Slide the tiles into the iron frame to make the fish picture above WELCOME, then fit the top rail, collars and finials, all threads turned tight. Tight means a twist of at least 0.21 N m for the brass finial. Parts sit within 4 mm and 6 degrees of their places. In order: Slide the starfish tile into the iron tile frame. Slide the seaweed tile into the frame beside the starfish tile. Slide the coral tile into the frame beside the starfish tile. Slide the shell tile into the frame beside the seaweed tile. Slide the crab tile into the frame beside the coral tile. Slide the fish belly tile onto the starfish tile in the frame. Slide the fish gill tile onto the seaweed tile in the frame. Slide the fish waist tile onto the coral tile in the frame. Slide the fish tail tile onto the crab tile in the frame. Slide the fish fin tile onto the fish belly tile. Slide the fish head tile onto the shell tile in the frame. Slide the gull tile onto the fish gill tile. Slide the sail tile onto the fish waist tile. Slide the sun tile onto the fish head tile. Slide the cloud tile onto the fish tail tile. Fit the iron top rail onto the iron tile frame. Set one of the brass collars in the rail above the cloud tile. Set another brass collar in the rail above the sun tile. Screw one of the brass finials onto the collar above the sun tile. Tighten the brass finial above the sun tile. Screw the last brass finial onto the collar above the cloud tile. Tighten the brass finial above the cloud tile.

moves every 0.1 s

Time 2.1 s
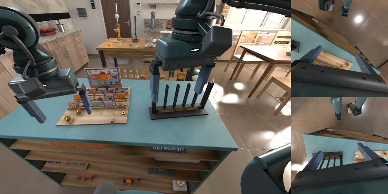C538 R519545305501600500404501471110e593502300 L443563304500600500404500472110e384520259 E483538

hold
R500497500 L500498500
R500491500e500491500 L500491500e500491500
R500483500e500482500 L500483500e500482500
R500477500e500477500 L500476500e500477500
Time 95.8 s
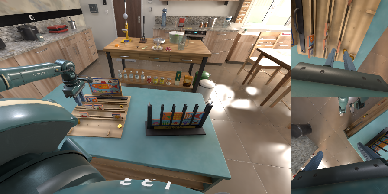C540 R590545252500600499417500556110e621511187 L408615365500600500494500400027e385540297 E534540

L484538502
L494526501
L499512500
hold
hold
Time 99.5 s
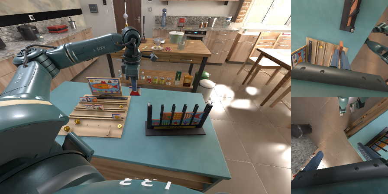C540 R590545252500600499417501556110e620511187 L490580355499600500498500400007e420538332 E534540

L567496492500499500500
L567498491500499500500
L567499491500499499500
L567503491500499499500
L563507492
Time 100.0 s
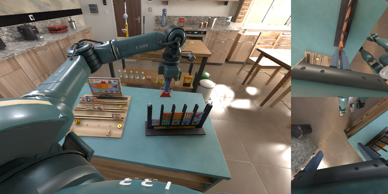C540 R590545252500600499417501556110e620511187 L526579350499600500500500400007e453537340 E534540

L550513494500499500500
L533516497
L516511499
hold
hold
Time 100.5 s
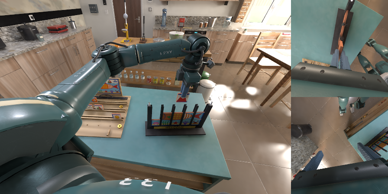C540 R590545252500600499417501556110e620511187 L542584348499600500501500400007e468539339 E534540

L499500500
hold
hold
L499505499
L498510498501500499500
L498512498
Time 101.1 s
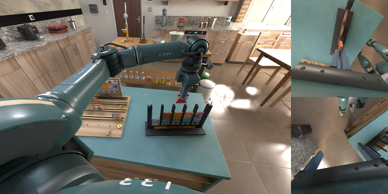C540 R590545252500600499417500556110e620511187 L541586348500600500501500400007e467540339 E534540

L498512499500500500500
L500512500e499501501
L501512500
L500516500
L500523500
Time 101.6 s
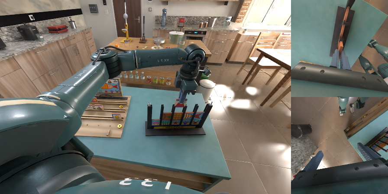C540 R590545252500600499417500556110e620511187 L541594348500600500501500400007e466542339 E534540

L500526501
L500523501
L500514500
L500505500
hold
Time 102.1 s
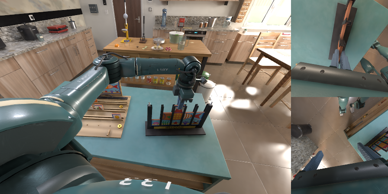C540 R590545252500600499417500556110e620511187 L541603348500600500501500400007e466546339 E534540

hold
L500500500500500500520
hold
hold
hold
hold
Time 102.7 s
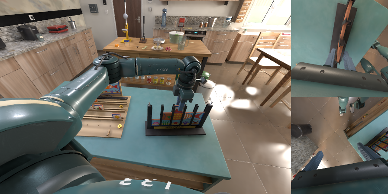C540 R590545252500600499417500556110e620511187 L541603348500600500501500400027e466547339 E534540

hold
L499492500
L499477500
L496468502
L489471505
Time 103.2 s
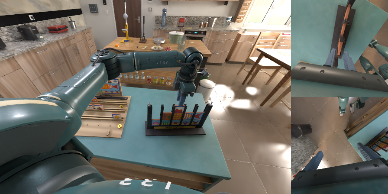C540 R590545252500600499417500556110e620511187 L539593348500600501501501400027e465543339 E534540

L487481505
L493492502
L498498501
hold
L500500500
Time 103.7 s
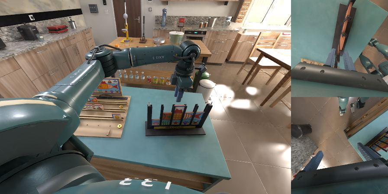C540 R590545252500600499417500556110e620511187 L537590349500600500501500400027e462541340 E534540

B498502497
B494509488
B489518475
B485525464
B483528459
